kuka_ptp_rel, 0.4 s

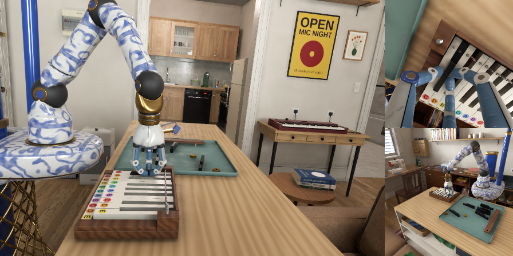R joints 11 31 -32 110 28 50 31, 416 -233 916, 3 10 -99, -1 -99 -10, 15, tips 0 -21 146, 11 8 145, -9 8 145. Torso joints 529. Base. Camera 431 -933 1209, 14 97 -22, 99 -13 8

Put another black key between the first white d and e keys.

PTP_REL {A1 -0.45, A2 -0.95, A3 -0.53, A4 -0.23, A5 -0.75, A6 1.01, A7 0.66}
GRIP(22.2)
SET_thumb({thumb_x 0.0, thumb_y -1.5, thumb_z 0.2})
SET_index({index_x 4.8, index_y 2.5, index_z 0.9})
SET_middle({middle_x -7.6, middle_y 3.6, middle_z 0.7})
